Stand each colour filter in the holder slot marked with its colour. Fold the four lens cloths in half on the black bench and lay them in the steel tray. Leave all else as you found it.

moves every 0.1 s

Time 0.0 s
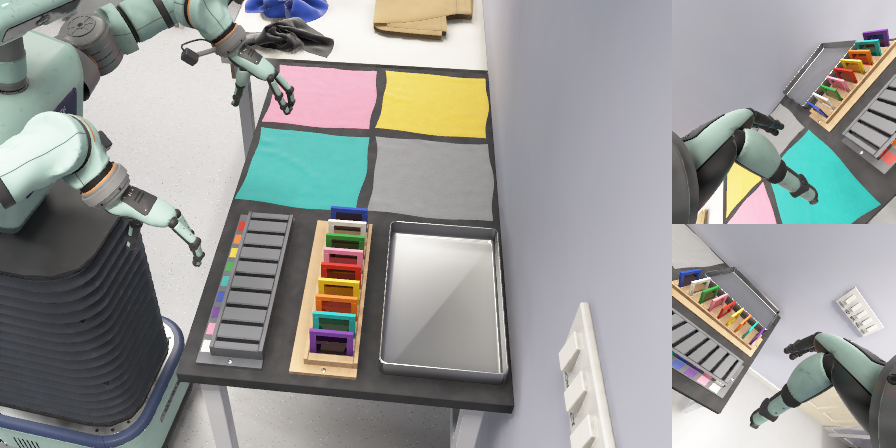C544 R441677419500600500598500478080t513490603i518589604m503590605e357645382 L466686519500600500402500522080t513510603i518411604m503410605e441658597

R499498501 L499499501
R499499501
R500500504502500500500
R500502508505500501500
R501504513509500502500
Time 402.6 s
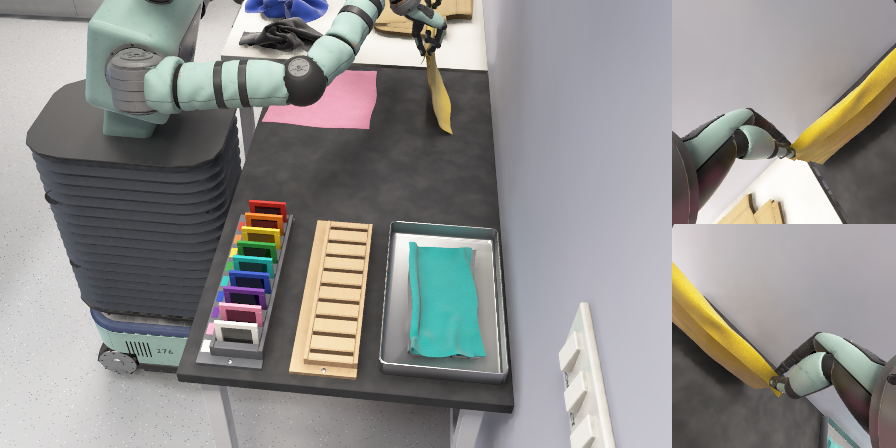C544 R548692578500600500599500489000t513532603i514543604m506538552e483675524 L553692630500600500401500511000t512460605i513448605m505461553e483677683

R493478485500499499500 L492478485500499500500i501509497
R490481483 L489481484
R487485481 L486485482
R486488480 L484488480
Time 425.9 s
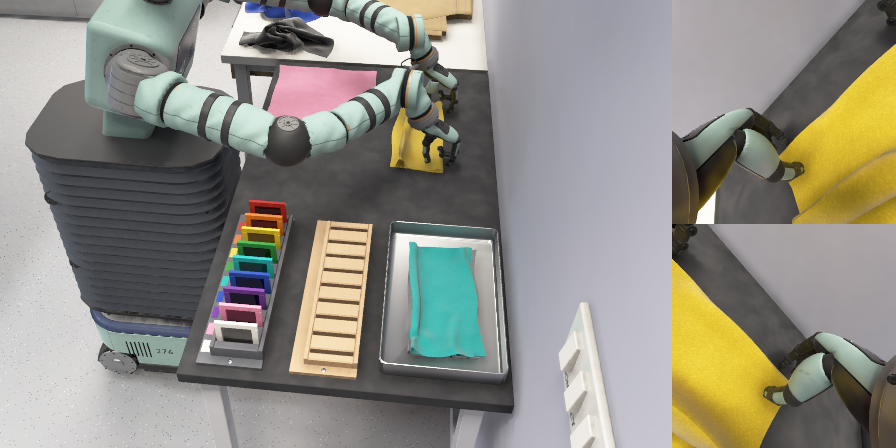C544 R555740546492600501599509491019t513517604i513561606m505536563e477692501 L560741595492600501401492509019t513482604i513439606m505463562e491699654

hold
Rt500505500i500492499 L499501501i500507500
Rt500504500i501491499 L498501501t500496500i501508499
R498500500t500504500i501491499 Lt500496500i501509499
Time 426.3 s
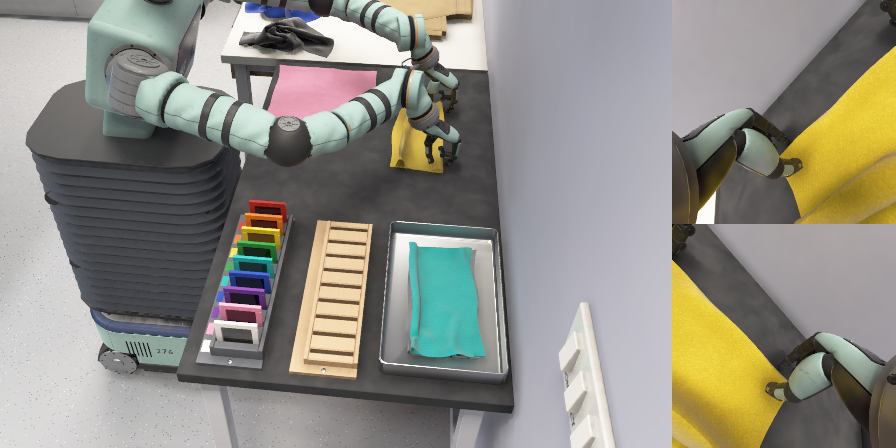C544 R556740546492600501599508491011t513523604i512557606m505536563e477692501 L561740595492600501401492509012t513477604i513441606m505463562e491699654

Rt500504500 Lt500496500i501509499
Rt500504500i501493500 Lt500496500
Rt500504500i501494500 Lt500496500i501508499
Rt500504500i501493500 Lt500496500i501507499
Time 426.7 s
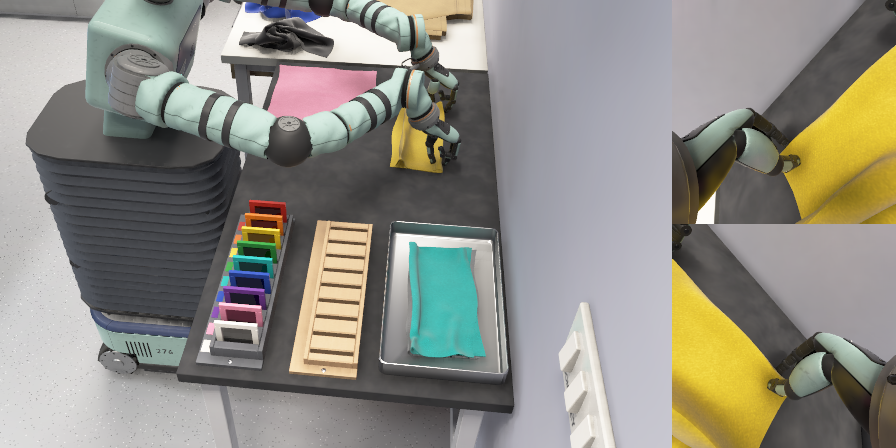C544 R555740546491600501599509491003t513528605i513550606m505537563e477692501 L560741595492600501401492509004t513472604i513448606m505463562e491699654

Rt500504500i501492499 Lt500496500i501507500
R498500500t500504500i501492499 Lt499496500i500506500
Rt500505500i501493498 Lt499496500i500507500
Ri501494498 Lt500496500i501509498
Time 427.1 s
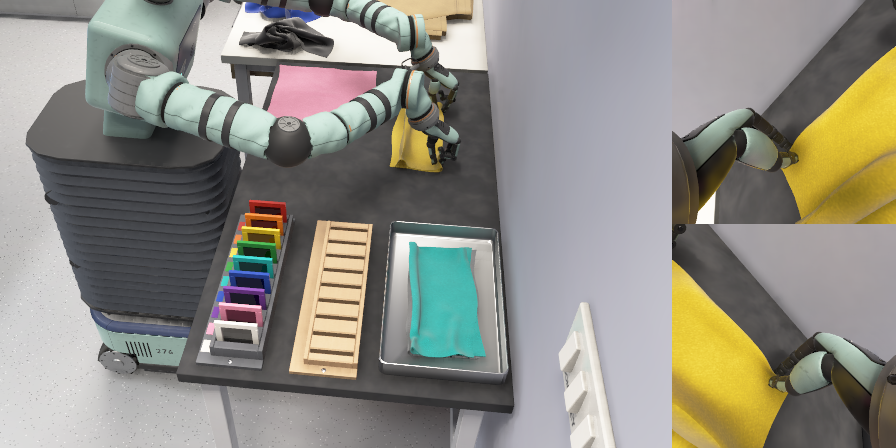C544 R555741546491600501599509491000t513531605i514544606m505537563e477692501 L560741595492600501401492509000t512468605i513452607m505463562e491699654

Rt499506499 L498502501t500495500i501509498
Rt499507500 Lt500495500i501508498
R498500500t500504499i500498499 Lt500494500
Rt500508497i501492498m500500499 Lt500495498
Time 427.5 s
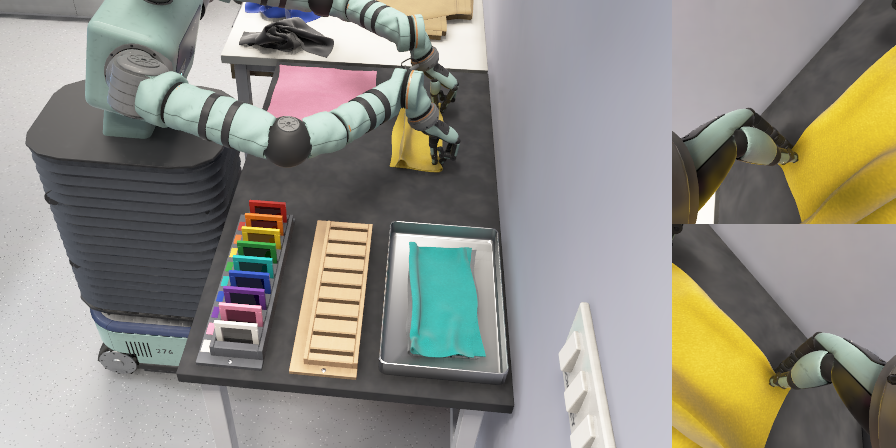C544 R555741546491600501599509491000t513533606i514546606m505537563e477692501 L560741596492600501401492509000t512466606i513454606m505463562e491699654

Rt501512495i502487496m500500497 Lt501490496i502512496m500500498
Rt501513495i502486495 Lt501484495i503517494m500500497
Rm500500497 Lt501484495
Rm500500497 Lm500500497
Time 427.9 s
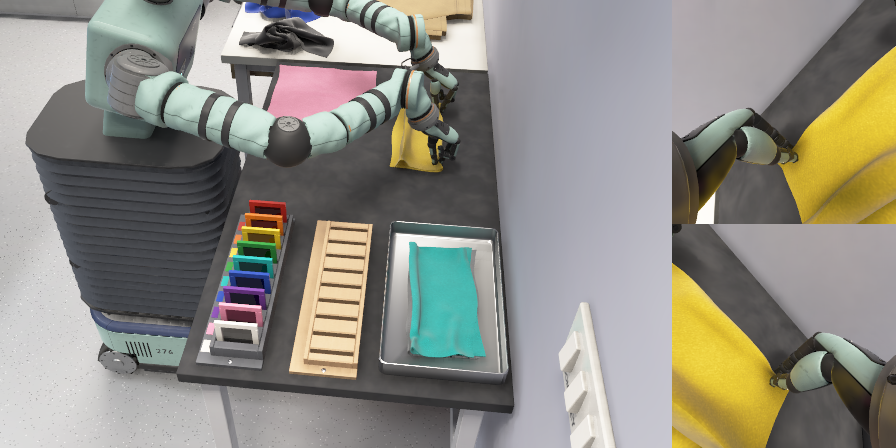C544 R555741546491600501599509491000t513533605i514544606m505537559e477692501 L560741595492600501401492509000t512466606i514455606m505463559e491699654

R499501500
Rm500500497 L499502500m500500497
hold
R499500500m500500497 Lm500500497
hold
R499501500m500500498 Lm500500498
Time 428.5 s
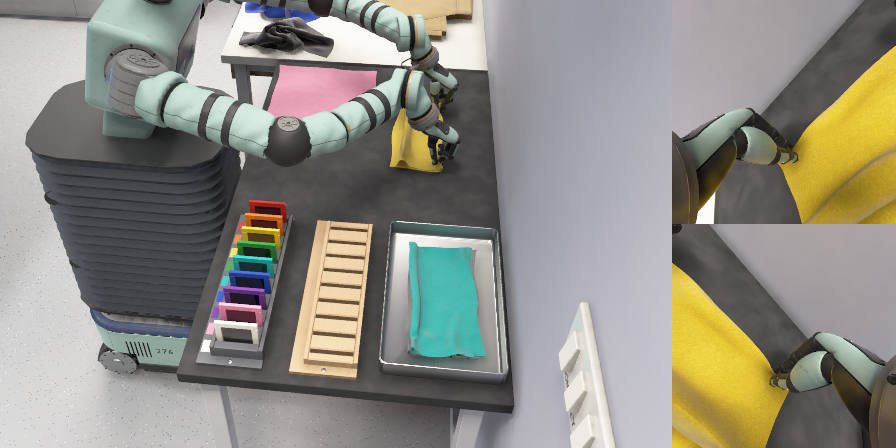C544 R555741546491600501599509491000t513533605i514544606m505537554e477692501 L560741595492600501401492509000t512466606i514454606m505463555e491699654

Rm500501498 Lm500499498
hold
L499501501
R499500500
L499502500
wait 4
R498499500 L499500501
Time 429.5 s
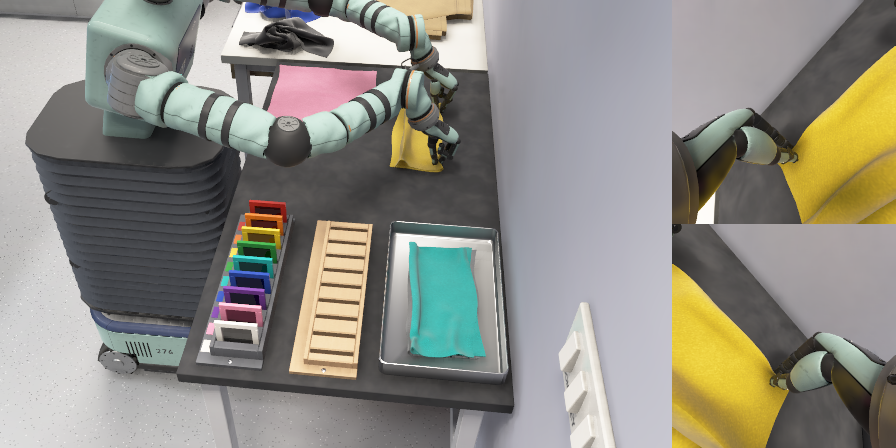C544 R555741546491600501599509491000t513533605i514544606m505538553e477692501 L560741595492600501401492509000t512466606i514455606m505462553e491699654

R498497500 L498498501
R498494500 L498495500
R498491500 L497491500
R497488501 L497488501
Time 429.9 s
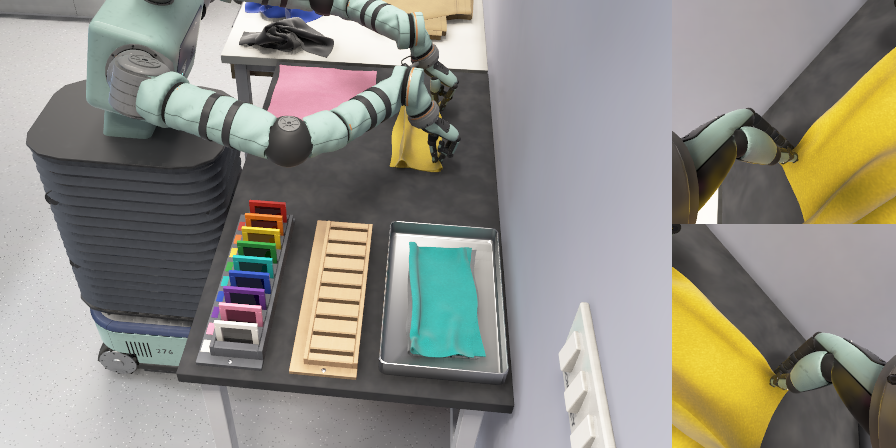C544 R555738546491600501599509491000t513533605i514544606m505538553e477692500 L560739595492600501401492509000t512466606i514455606m505462553e491698654

R496486501 L497486501
R496485500 L497485501
R497485500 L497485500
R498490500 L497490500
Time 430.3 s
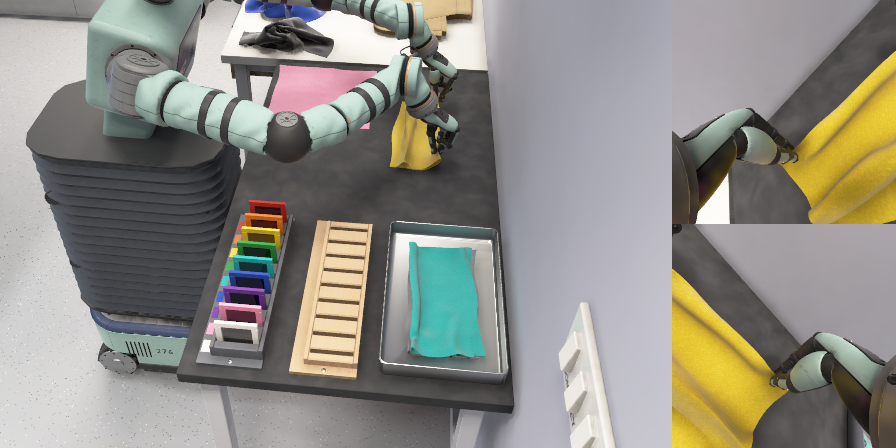C544 R554733546491600501599509491000t513533605i514544606m505538553e477689499 L559733596492600501401492509000t512466606i514455606m505462553e492696655

hold
hold
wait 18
R498496500 L498497501
R498494500500500499500 L497494501500500499500
